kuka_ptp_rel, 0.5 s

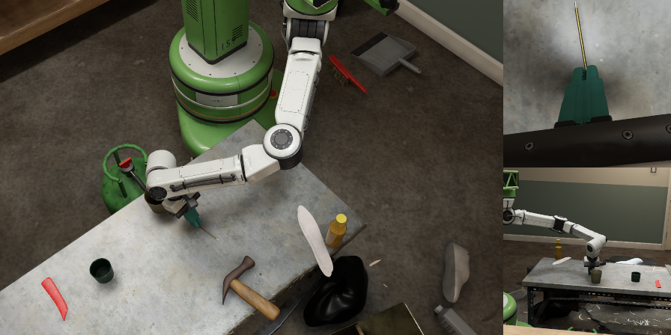R joints 47 79 99 76 -64 -98 43, 447 -518 18, 43 9 -90, 21 -98 0, 2. Torso joints 79. Camera 1039 -843 1367, -39 36 -85, 66 75 2

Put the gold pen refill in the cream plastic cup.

PTP_REL {A1 -0.66, A2 1.58, A3 -7.45, A4 3.20, A5 -3.57, A6 -1.99, A7 -6.73}
GRIP(0.1)
